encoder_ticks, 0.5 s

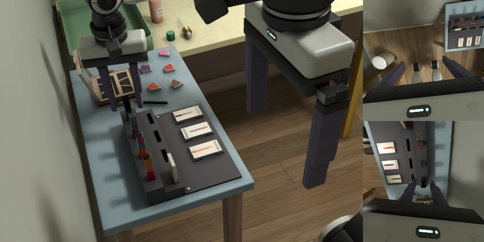R joints 76 46 -66 56 74 -96 112, 571 -436 93, 0 0 -100, 97 -25 0, 46. L joints 117 6 -91 76 -64 98 -109, 440 -18 311, 0 0 -100, 0 -100 0, 128. Torso joints 260. Base. Camera 652 300 691, -19 -71 -68, -94 34 -9
2911,2574,1294,2683,2894,961,3317,46,3384,2119,1007,2908,1321,3164,806,128,260,0,0,2048

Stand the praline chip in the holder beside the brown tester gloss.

2923,2674,1314,2859,2927,922,3122,46,3383,2119,1007,2909,1321,3163,807,128,261,0,0,2048
